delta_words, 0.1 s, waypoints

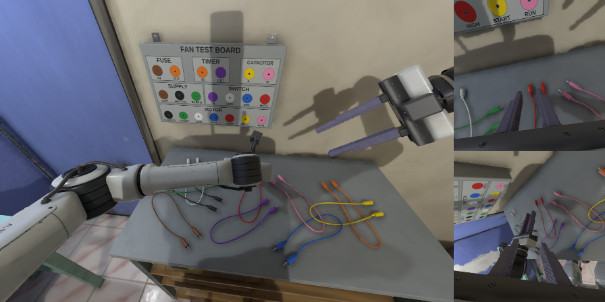R 232 224 306, -69 69 22, 47 66 -59, 49. L 75 432 414, 14 71 69, 98 1 -20, 31. Base. Head 0 40. Camera 507, 0 64 77, 100 0 0

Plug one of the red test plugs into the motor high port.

R right 13 down 27 away 28 tipnear 20 cw 11 tipleft 2 close 1 L right 1 down 8 away 3 tipaway 0 B500500500 E503499
